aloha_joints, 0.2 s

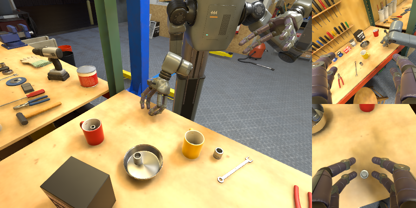R joints -21 -8 6 136 -28 -93 133, 413 -430 47, 25 -42 -87, -86 -51 0, 42, tips 22 -31 175, 22 31 176, -22 31 176, -22 -30 176. L joints 30 50 -13 131 -91 70 -130, 485 12 397, 35 -79 -51, -91 -15 -39, 151, tips 22 88 176, 22 -88 176, -22 -88 176, -22 88 176. Torso joints 910. Camera 1063 -523 578, -78 15 -60, 16 99 4
[0.516, 0.864, -0.229, 2.282, -1.595, 1.226, -2.262, 1.00, 0.022, 0.088, 0.176, 0.022, -0.088, 0.176, -0.022, -0.088, 0.176, -0.022, 0.088, 0.176, -0.361, -0.147, 0.103, 2.367, -0.484, -1.630, 2.325, 0.28, 0.022, -0.031, 0.175, 0.022, 0.031, 0.176, -0.022, 0.031, 0.176, -0.022, -0.030, 0.176, 0.910]

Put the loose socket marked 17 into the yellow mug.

[0.516, 0.864, -0.229, 2.283, -1.595, 1.226, -2.262, 1.00, 0.022, 0.088, 0.176, 0.022, -0.088, 0.176, -0.022, -0.088, 0.176, -0.022, 0.088, 0.176, -0.365, -0.149, 0.105, 2.365, -0.483, -1.621, 2.325, 0.28, 0.022, -0.031, 0.175, 0.022, 0.031, 0.176, -0.022, 0.031, 0.176, -0.022, -0.030, 0.176, 0.910]
